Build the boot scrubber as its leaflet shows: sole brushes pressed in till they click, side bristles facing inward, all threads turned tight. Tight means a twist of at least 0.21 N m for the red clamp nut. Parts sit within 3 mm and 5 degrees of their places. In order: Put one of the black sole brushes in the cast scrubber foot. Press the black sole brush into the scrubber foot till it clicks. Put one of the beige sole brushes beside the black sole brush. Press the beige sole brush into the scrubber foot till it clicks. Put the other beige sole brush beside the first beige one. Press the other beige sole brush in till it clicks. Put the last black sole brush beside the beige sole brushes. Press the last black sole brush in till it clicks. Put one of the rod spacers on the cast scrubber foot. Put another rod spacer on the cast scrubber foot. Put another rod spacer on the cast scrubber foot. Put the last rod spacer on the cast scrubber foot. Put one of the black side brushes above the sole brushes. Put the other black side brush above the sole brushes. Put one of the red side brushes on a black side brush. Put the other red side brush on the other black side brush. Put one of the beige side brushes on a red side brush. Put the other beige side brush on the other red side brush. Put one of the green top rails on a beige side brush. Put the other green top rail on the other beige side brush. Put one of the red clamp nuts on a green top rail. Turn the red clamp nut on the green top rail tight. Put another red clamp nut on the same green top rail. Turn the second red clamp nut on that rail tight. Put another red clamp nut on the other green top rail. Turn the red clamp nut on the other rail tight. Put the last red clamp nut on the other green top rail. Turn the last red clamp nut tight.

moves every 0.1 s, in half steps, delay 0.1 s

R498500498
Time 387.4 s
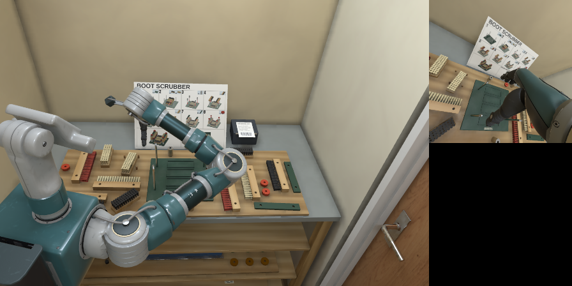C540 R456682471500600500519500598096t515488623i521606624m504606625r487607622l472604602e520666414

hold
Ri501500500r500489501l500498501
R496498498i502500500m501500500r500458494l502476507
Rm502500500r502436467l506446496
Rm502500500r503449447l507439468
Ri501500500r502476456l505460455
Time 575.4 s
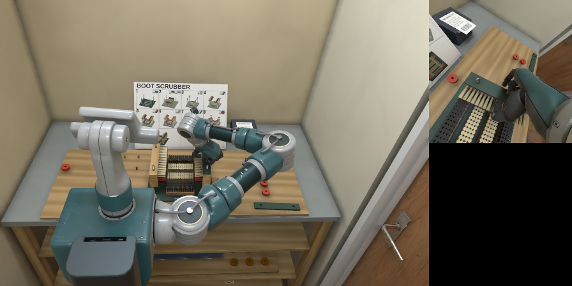C540 R506718480479596519598520507025t516520606i516577608m506543572r490539562l479539556e558655424

R560462472496462494500m500500501r500500502l500500501
R593488459495444492500l500500501
R606506454495436490500r500501501l500500501
R604518453497436488500r500501501
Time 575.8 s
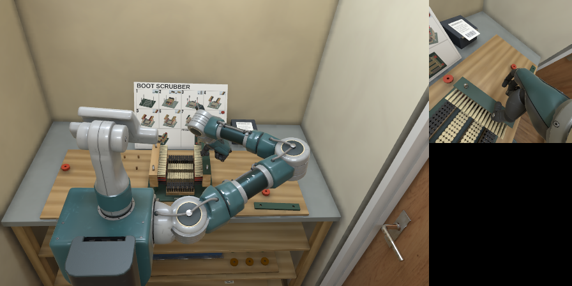C540 R517711475478597512594518528024t516519606i516575608m506544574r490539565l479539558e568654411

R600524455497436486500
R600528453499436486500
R600532453499436488500
R600534453501436488500
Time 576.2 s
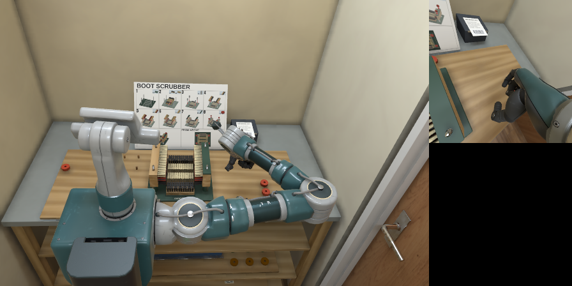C540 R539716466484599501574511566024t516519606i516575608m506544574r490540566l479539559e579665383

R600536453503438488500e496556365
R600538453505438488500
R598540453507438488500
R591540456507442488500
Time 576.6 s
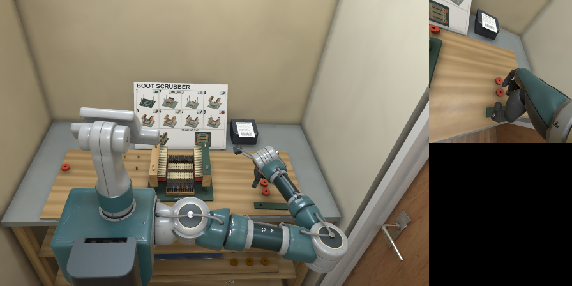C540 R560723456492600497539506592024t516519606i516575608m506544574r490540566l479539559e579676356

R577538461507452490500e482520441
R558532472505462492500e488514467
R539526481502474496500e493510483
R523520490502484498500
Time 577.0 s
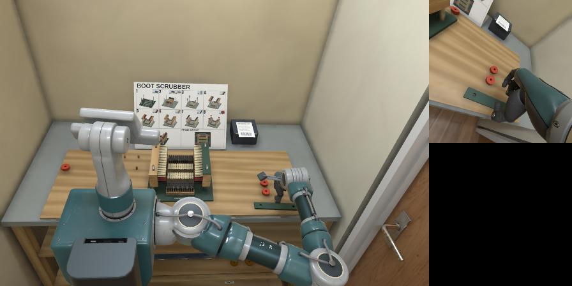C540 R576731449499600500506500600024t516519606i516575608m506544574r490540566l479539559e576680342

R508510495
hold
hold
R498516500
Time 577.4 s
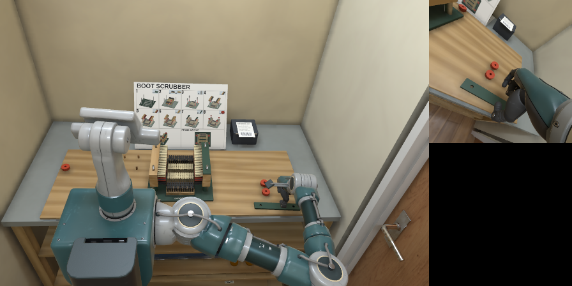C540 R580734447499600501499499600024t516519606i516575608m506544574r490540566l479539559e575681341

R498534502
R498548502
R496548500e501506508
R496544500
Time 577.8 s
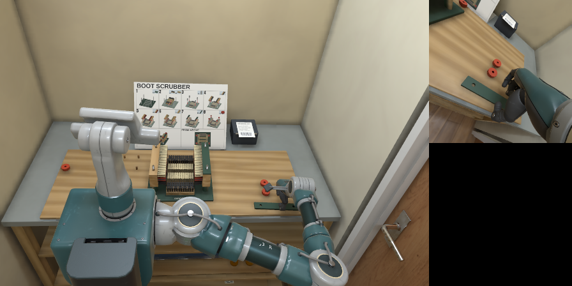C540 R580740448500600501499499600024t516519606i516574608m506544574r490540566l479539559e576680342

R498536500500500498500
R498526500
R498518498
R498510498
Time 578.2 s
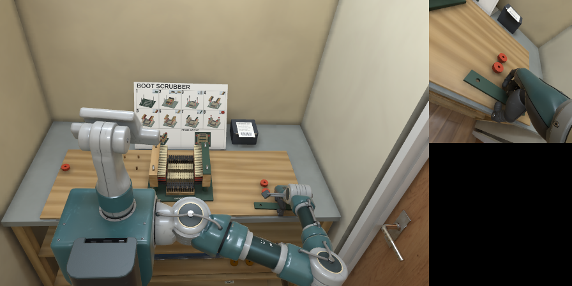C540 R580747448500600501499499600024t516519606i516574608m506544574r490540566l479539559e576681344

hold
hold
Rt500502500i500498500
Rt500504500i500495500
hold
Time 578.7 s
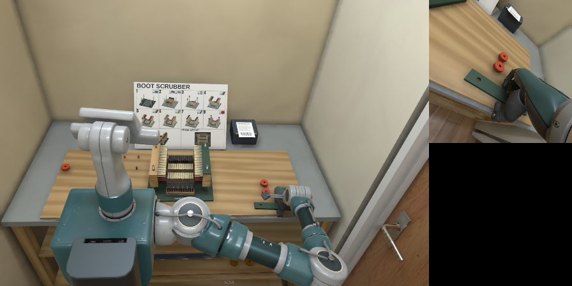C540 R580748448500600501499499600024t516520606i516574607m506544574r490540566l479539559e576681344

hold
Ri500496501
Ri500496501
Rt501503500
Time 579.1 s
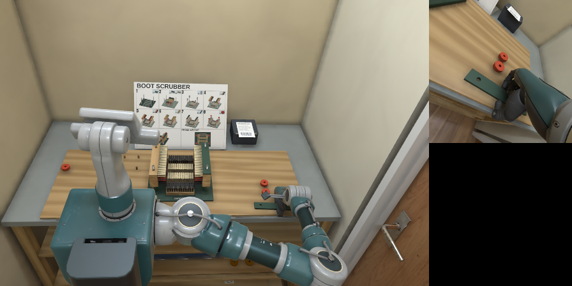C540 R580748448500600501499499600018t516523606i517570607m506544574r490540566l479539559e576681344

Rt501503500i501496500
Rt501500500i500499500
Rt501508497i502491496m500500499r500500499l500501499
Rt501518493i503483491m500500497r500500497l501501498
Rt502524489i504477487l501500497
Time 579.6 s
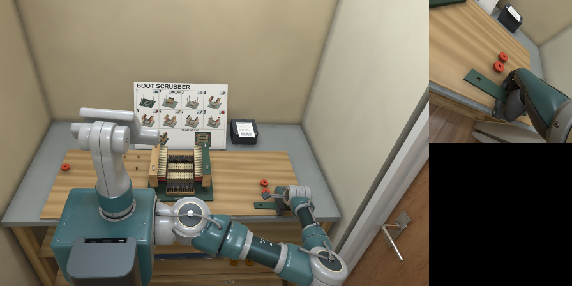C540 R580749448500600501499499600015t517525606i517567607m506544574r490540566l479539559e576681344

R496498498i504478488m500500497r500500497l501500497
R496490500t502524489i504477487m500500497r500500497
R496480500500498500500t502523490i503478488m500500497r500500497l500500498
R498468500t502521490i502480489m500500497r500500497l500500498
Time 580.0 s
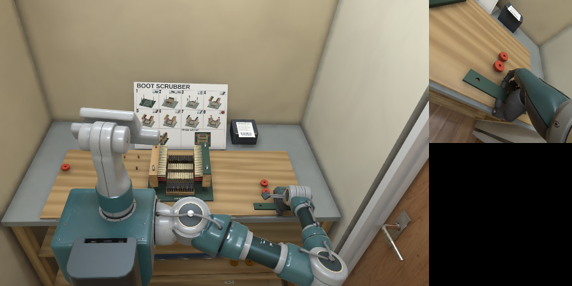C540 R580748447500600500499500600014t517526607i520567607m506544570r490540562l479539556e576680344

R498464498t502519491i503482490m500500497r500500497l500500498
R498464500t501517492i503484492m500500497l500501498
R498468500t501515493i503485493m500500497r500501498l500501498e498506498
R496478500t501514493i502486493m500500497
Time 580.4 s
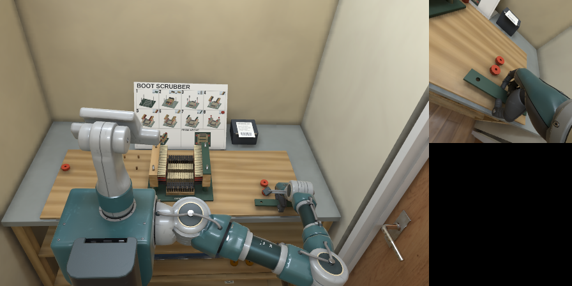C540 R580742448500600501498499600014t518526607i519567608m506544566r490540559l479540553e576680342

Rt500513494i502487494m500501498l500501499
Rt500512494i501488494r499501499l500501499
Rt500511495m500501499
Ri502489495r499501499
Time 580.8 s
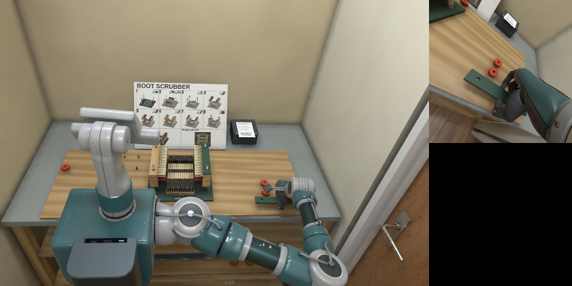C540 R580739448500600501498499600014t517526607i517567608m506544563r490541557l478541552e576681342

Rt501510495r500502499
hold
R498500500
Rt500510496
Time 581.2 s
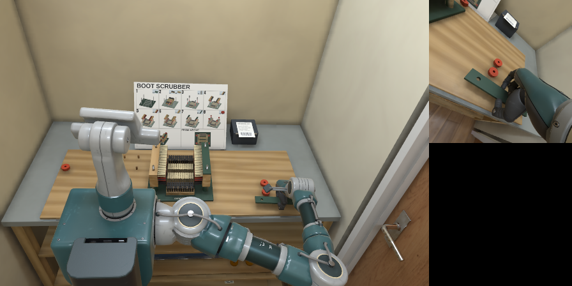C540 R580739448500600501498499600015t518526607i517567608m506545563r490543556l478541551e576681342

hold
R498498500
hold
hold
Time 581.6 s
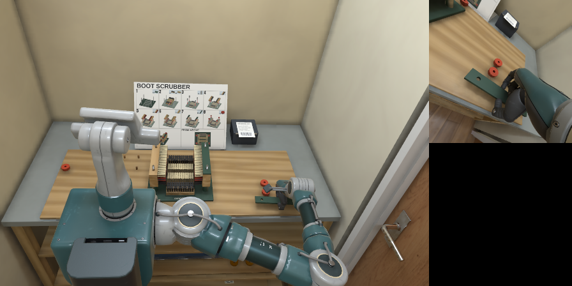C540 R580740448500600501498499600015t518526607i517567608m506545563r490543556l478541551e576681342

R490468501500496500500
R476440504500492500500
R445418510500480500500
R419416516500470500500e508494527
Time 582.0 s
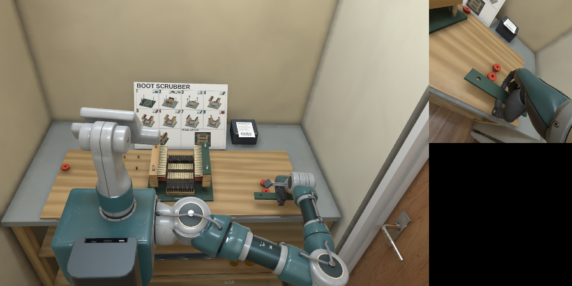C540 R578734448500600501496499600015t518526607i517567608m506545563r490543556l478541551e576680342

R398424523500462502500e511496539
R390436526500458502500e514488551
R382448528500454502500e516480559
R378454527500452500500e515474569
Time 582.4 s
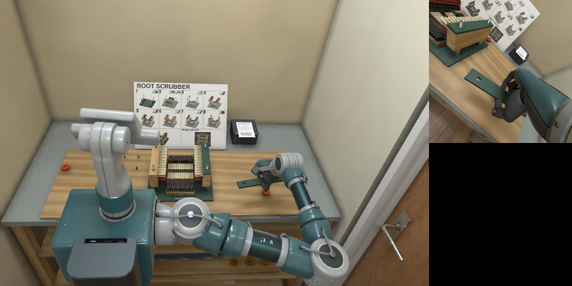C540 R559719452499600501472499596015t518526607i517567608m506545563r490543556l478541551e578678349

R376458529500452500500e512474577
R376466527498454502500
R376470527500452502500
R376474527500452502500
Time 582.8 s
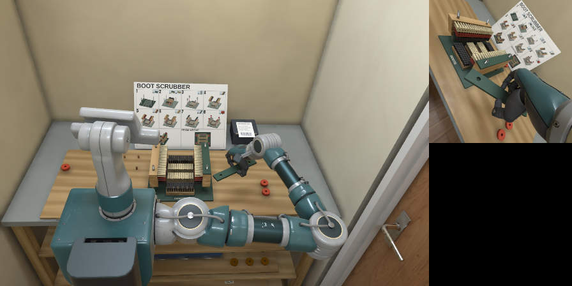C540 R532710459499600500439500579015t518526607i517567608m506545563r490543556l478541551e581672365

R374476527500452502500
R374480527500452502500
R372484527500452502500e468454614
R374486527500452502500e453452619
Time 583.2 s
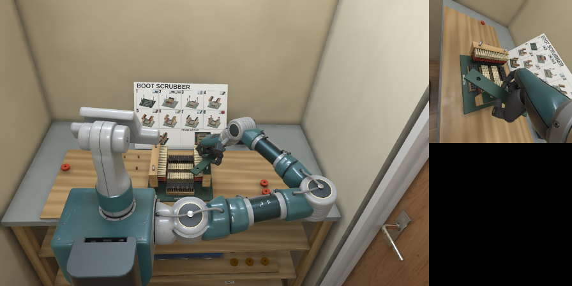C540 R506706466499600499415499553015t518526607i517567608m506545563r490543556l478541551e578663388

R374488527500450502500
R372492527500450502500
R372498527500452502500
R376502525500454500500e412488608
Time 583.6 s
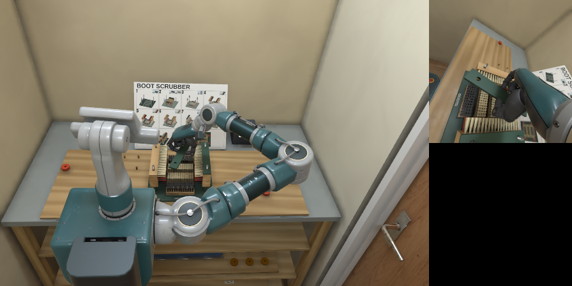C540 R481704472499600498402499521015t518526607i517567608m506545563r490543556l478541551e567654412

R392510522500458500500e415494590
R410514518500466502500e427506571
R439520510500478502500e449512546
R464520503502486502500
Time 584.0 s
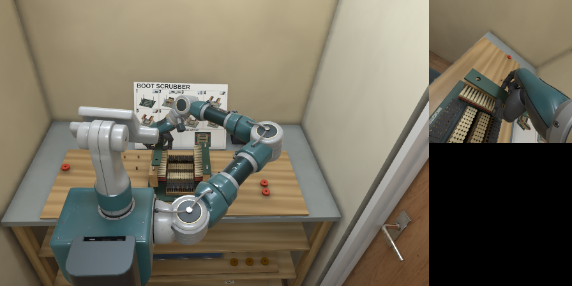C540 R460706477499600497400499494015t518526607i517567608m506545563r490543556l478541551e550653432

R484514501502494500500
hold
hold
hold
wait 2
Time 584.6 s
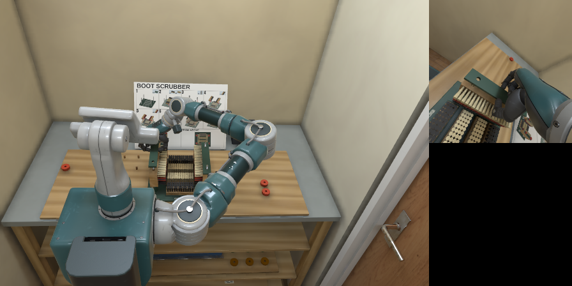C540 R457709477499600497401499490015t518526607i517567608m506545563r490543556l478541551e545655435

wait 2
R498504496
R498510496
R498516496
R498516498t499510496
R498518498
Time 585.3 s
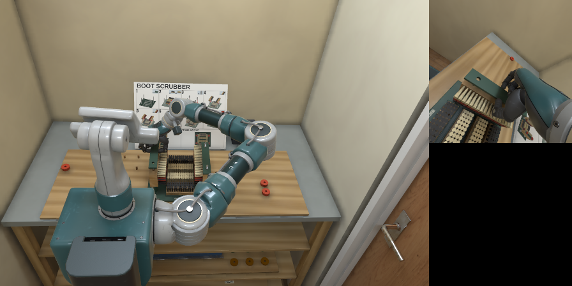C540 R457711477499600498401499490015t518526607i517567608m506545563r490543556l478541551e546655435

R498520498
R498522498
R498520498
R498516498
